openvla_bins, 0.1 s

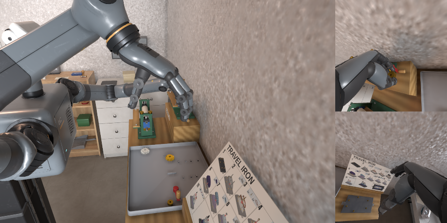R -19 -12 445, -1 90 44, 98 10 -18, 96, tips 17 -13 122, 29 106 123, 6 107 125, -18 107 121. L 80 -45 1219, 0 90 44, -72 31 -63, 17, tips 17 -30 123, 25 -63 124, 6 -64 124, -14 -43 56. Base. Camera 775, 1 -90 -44

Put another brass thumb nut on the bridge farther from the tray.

128 128 128 128 128 128 255 128 128 128 128 128 128 128 128 128 128 128 128 116 116 136 127 119 124 8 128 128 128 128 128 128 128 128 128 128 128 128 128 128 128
